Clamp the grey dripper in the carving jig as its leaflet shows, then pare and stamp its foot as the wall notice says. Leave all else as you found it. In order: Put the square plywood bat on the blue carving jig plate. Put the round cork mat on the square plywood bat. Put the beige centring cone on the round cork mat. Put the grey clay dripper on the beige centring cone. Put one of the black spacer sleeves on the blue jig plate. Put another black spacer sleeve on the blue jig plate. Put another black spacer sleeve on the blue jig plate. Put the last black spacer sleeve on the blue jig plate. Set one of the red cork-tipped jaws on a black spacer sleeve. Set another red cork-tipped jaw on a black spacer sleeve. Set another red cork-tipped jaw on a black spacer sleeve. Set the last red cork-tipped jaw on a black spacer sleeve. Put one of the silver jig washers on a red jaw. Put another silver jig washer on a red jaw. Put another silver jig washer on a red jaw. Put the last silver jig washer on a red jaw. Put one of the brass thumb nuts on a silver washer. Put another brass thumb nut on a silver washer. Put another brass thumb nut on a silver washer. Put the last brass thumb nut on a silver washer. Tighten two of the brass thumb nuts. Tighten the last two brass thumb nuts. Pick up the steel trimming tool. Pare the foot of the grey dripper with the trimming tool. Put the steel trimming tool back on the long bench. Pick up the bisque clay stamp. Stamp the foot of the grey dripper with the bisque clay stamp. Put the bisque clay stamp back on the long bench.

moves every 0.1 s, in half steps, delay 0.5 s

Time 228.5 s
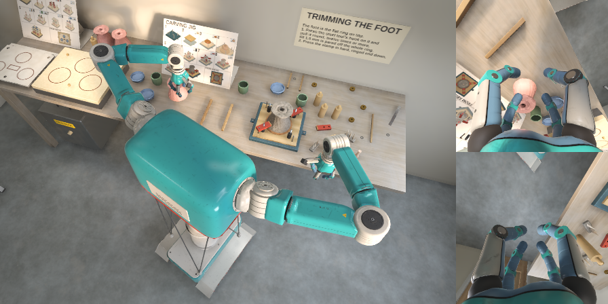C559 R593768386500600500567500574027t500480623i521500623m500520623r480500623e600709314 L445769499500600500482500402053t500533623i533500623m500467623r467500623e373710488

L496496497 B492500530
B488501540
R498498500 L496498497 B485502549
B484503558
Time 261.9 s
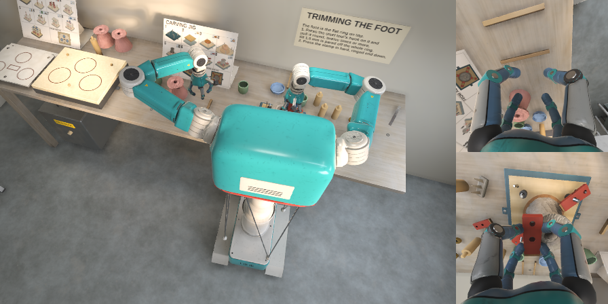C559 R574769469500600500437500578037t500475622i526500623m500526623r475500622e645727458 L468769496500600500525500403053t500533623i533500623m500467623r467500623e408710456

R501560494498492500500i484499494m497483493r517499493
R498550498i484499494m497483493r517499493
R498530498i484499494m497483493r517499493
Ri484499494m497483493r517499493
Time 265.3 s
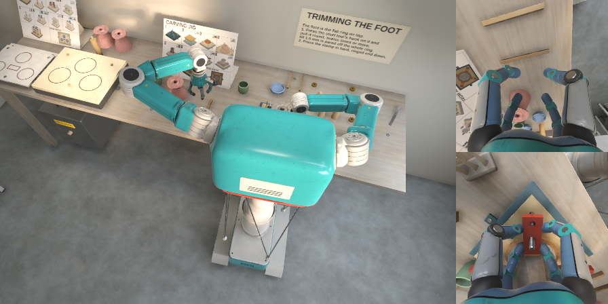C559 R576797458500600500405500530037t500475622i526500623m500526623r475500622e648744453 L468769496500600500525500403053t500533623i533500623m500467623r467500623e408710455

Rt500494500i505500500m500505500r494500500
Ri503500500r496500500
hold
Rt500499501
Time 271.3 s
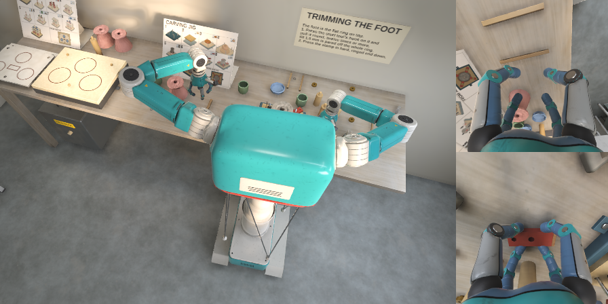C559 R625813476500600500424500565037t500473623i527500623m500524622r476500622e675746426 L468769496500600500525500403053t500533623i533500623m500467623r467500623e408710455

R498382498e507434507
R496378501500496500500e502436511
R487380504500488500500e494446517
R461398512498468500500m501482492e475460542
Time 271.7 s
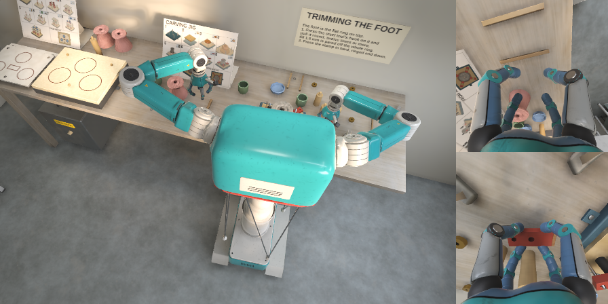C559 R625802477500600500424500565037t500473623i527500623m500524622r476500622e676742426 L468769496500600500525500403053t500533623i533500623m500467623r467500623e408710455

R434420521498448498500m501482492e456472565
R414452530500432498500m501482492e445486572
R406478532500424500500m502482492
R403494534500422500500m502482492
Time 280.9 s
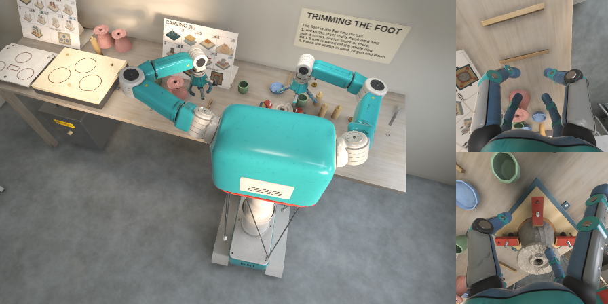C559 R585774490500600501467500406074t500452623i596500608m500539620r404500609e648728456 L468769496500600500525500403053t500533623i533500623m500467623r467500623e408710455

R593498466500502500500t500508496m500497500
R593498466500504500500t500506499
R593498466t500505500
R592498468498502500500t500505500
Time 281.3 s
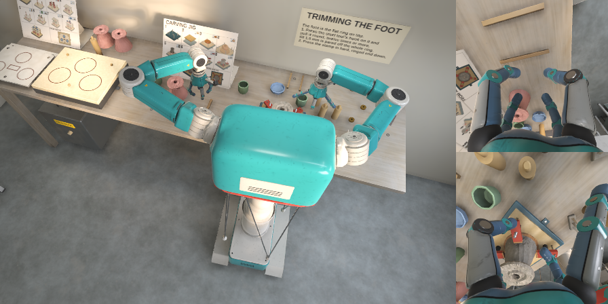C559 R605774483500600500465500406050t500463619i596500608m500526612r404500609e665728443 L468769496500600500525500403053t500533623i533500623m500467623r467500623e408710455

R592498468498504498500t500503499m500498499
R592498468t500504498i498500501m500495498r501500501
R593498466500502500500t500500499i499500500m500498499r500500499
R595498466500504500500t500501500i500500499m500501500
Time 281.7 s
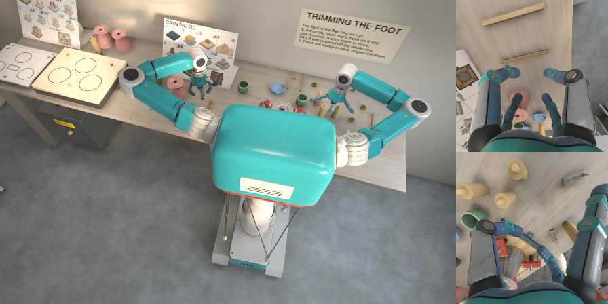C559 R625774476499600500462500407033t500474611i596500608m500521611r404500609e679725426 L468769496500600500525500403053t500533623i533500623m500467623r467500623e408710455

R590500467t500500501m500503501
R586504470500502500500i501500500
R568518477500502500500i500500501r498500498
R540540486i500500501r498500498
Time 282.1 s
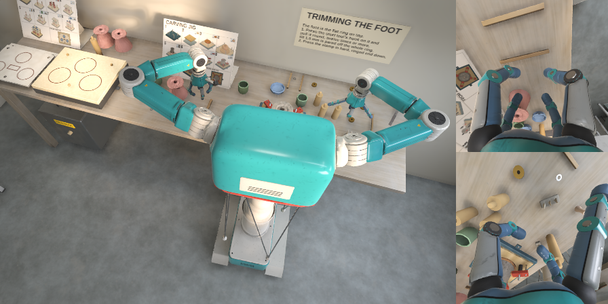C559 R645774469500600500460500408027t500479611i596500609m500519611r404500609e686720409 L468769496500600500525500403053t500533623i533500623m500467623r467500623e408710455

R518558493r498500498e503512496
R507566497r498500498e503520505
R500568498r496500496e502526509
R498570498i500500499e502532511
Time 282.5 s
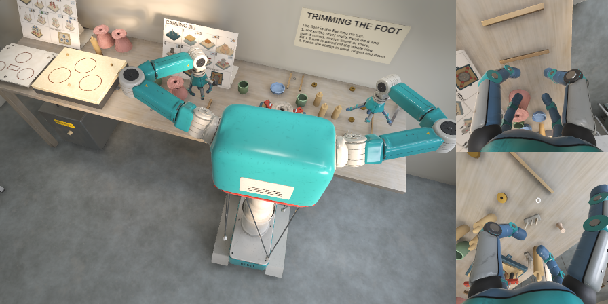C559 R667775462500600500458500409027t500480611i596500608m500520611r407500611e688713392 L468769496500600500525500403053t500533623i533500623m500467623r467500623e408710455

R498566500e499530514
R500562500i501500499e500530512 Le500506500
R498554500
R500544498i502500498
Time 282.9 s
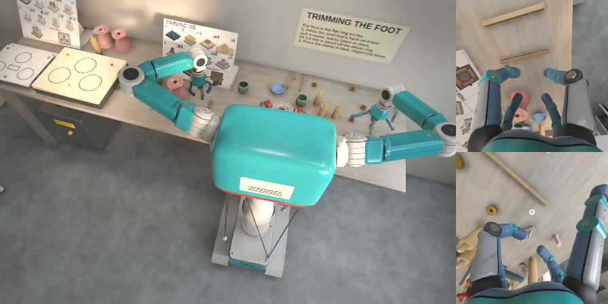C559 R671788460500600500458500409027t500480611i596500609m500520611r408500613e689717392 L468769496500600500525500403053t500533623i533500623m500467623r467500623e408710455

R500532498i503500497
hold
R498500500
hold
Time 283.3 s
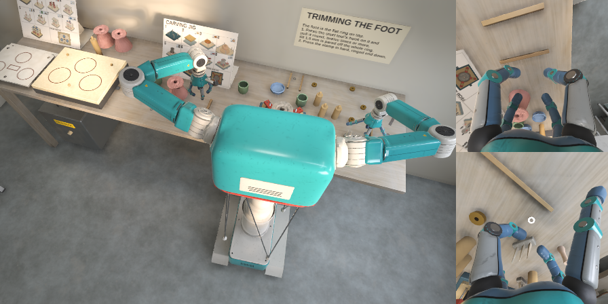C559 R671801460500600500458500409027t500480611i593500611m500520611r408500612e689723395 L468769496500600500525500403053t500533623i533500623m500467623r467500623e408710455

hold
R504510501
R508522502
R508526502
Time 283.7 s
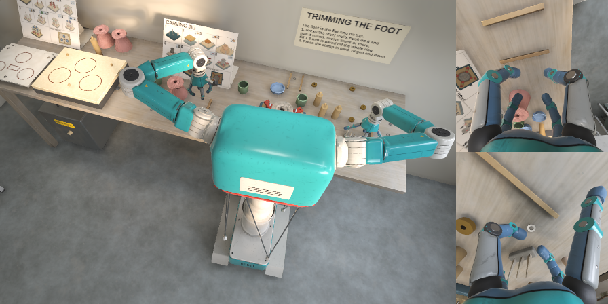C559 R671808460500600500458500409027t500480611i594500611m500520611r408500612e689727396 L468769496500600500525500403053t500533623i533500623m500467623r467500623e408710455

R504524501
R502520500
R500518498
R500510498
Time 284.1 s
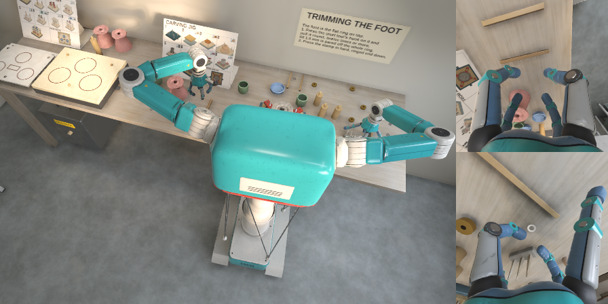C559 R671810461500600500458500409027t500480611i594500611m500520611r408500612e689728396 L468769496500600500525500403053t500533623i533500623m500467623r467500623e408710455

Ri502500499
Ri503500497r496500496
Rm500500501r495500496
Rt500504501i502500498m500497501r496500496
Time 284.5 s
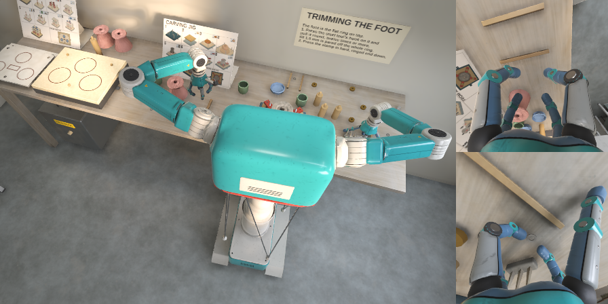C559 R672815461500600500458500409027t500480611i594500611m500520611r408500612e688731397 L468769496500600500525500403053t500533623i533500623m500467623r467500623e408710455

Rm500496501r497500497
Rt500504500
Rt500504500m500495500
Rt500504500m500495500
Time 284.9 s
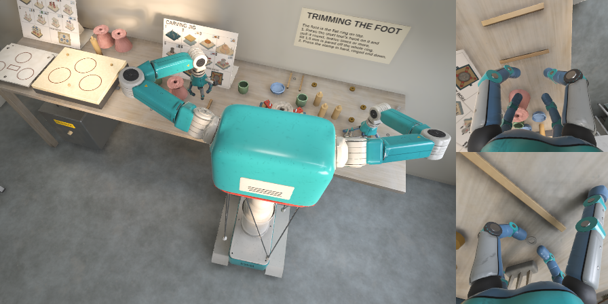C559 R672816461500600500458500409027t500480611i595500610m500520610r407500611e688731397 L468769496500600500525500403053t500533623i533500623m500467623r467500623e408710455

hold
Rt500504500m500496500
Rt500504501m500496501
Rm500496501
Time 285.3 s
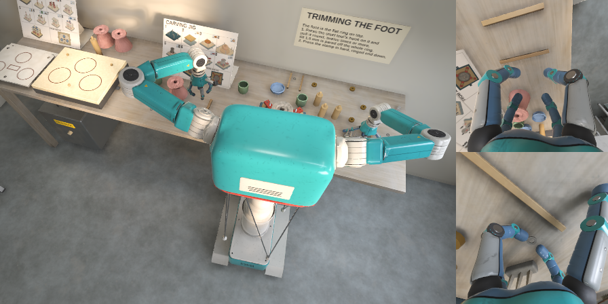C559 R672816461500600500458500409021t500483611i597500608m500518611r407500611e688731397 L468769496500600500525500403053t500533623i533500623m500467623r467500623e408710455

Rt500499500m500500501
Rt500501498i498500502m500497497r498500498
Rt500503497i495500504m500495496r501500501
Rr503500502
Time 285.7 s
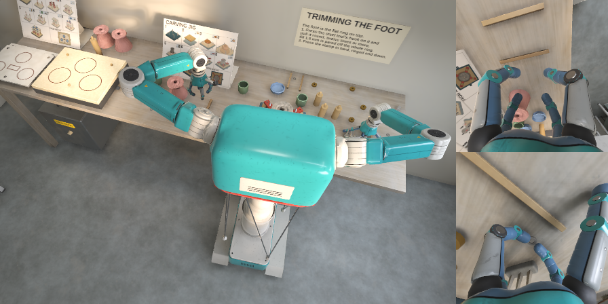C559 R672816461500600500458500409011t500488611i597500608m500513610r407500611e688731397 L468769496500600500525500403053t500533623i533500623m500467623r467500623e408710455

Ri495500504r504500503
Ri495500504r505500504
hold
hold
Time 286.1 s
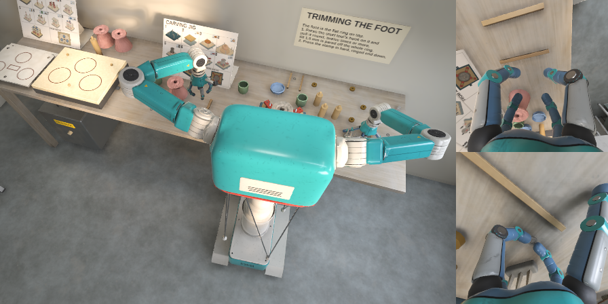C559 R672816461500600500458500409010t500488611i596500608m500512611r407500611e688731397 L468769496500600500525500403053t500533623i533500623m500467623r467500623e408710455

R500492498i495500504r505500504
R500480498
R500458498i495500504r504500503
R498436500i494500504
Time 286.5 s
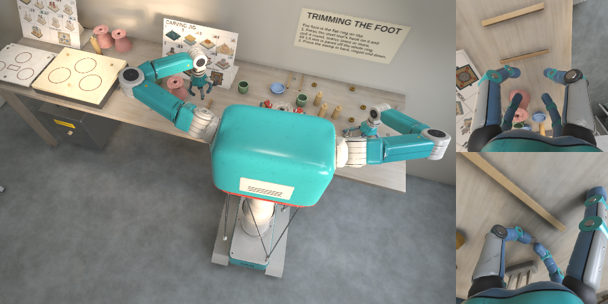C559 R672816461500600500458500409010t500489610i593500611m500512610r408500612e688731397 L468769496500600500525500403053t500533623i533500623m500467623r467500623e408710455

R498408500
R498388500
R491376502i497500502
R478380506
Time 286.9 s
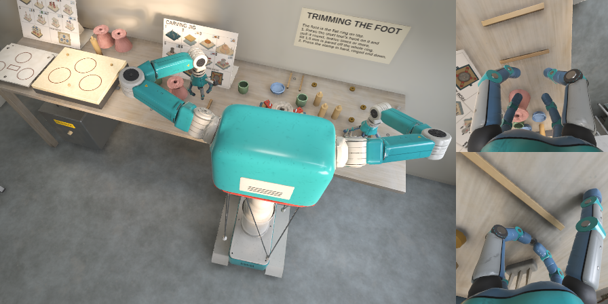C559 R672814461500600500458500409010t500489611i589500614m500512610r411500615e688730397 L468769496500600500525500403053t500533623i533500623m500467623r467500623e408710455

R446402516498498502500
R413428527497498504500
R391460537497496504500e491518574
R382484539499496504500
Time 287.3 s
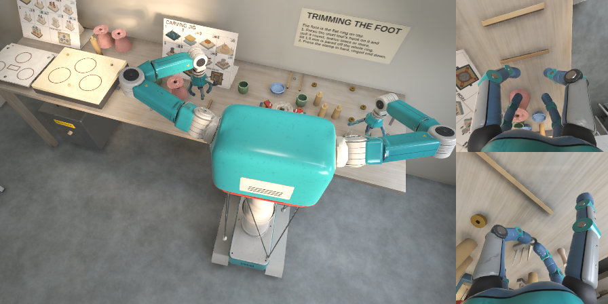C559 R672796461500600500458500409010t500489611i584500618m500512610r413500616e689721394 L468769496500600500525500403053t500533623i533500623m500467623r467500623e408710455

R380496539499496504500
R380498539499496504500
R380498539499496504500
R378498539499496504500
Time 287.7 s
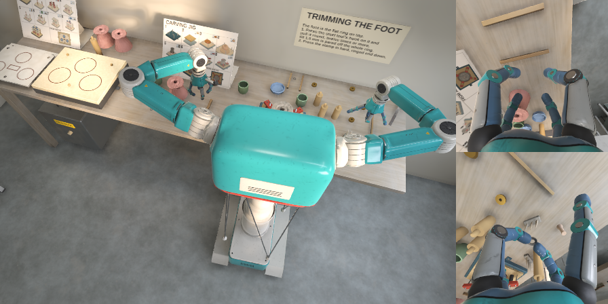C559 R658774466499600499459499409010t500489611i582500619m500512610r413500616e687717402 L468769496500600500525500403053t500533623i533500623m500467623r467500623e408711455

R378498539499496504500
R380500539499496504500
R382504539499496504500e421512586
R389510537
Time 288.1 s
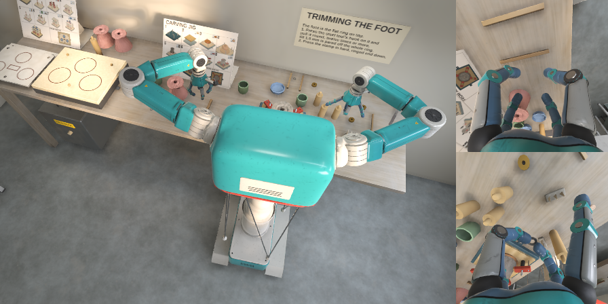C559 R635774473497600498462497408010t500489611i582500619m500512610r413500616e683723418 L468769496500600500525500403053t500533623i533500623m500467623r467500623e408711455

R408532530500498502500
R431552521499498504500
R461558511
R485550503
